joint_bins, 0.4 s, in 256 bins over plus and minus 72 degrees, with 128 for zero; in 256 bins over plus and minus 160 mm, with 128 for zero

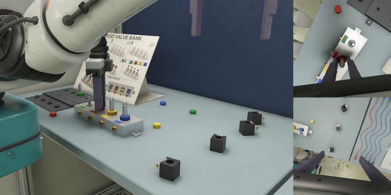R joints 163 63 -132 92 -61 115 -156, 360 -420 309, 0 0 -100, 0 -100 0, 128. L joints 96 20 -95 94 95 -86 -166, 452 47 39, 0 0 -100, 86 51 0, 31. Torso joints 356. Base. Camera -188 -635 339, 77 58 -28, 60 -80 1

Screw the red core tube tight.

128 128 128 128 128 128 128 255 128 128 128 128 128 128 128 91 128 128 128 128
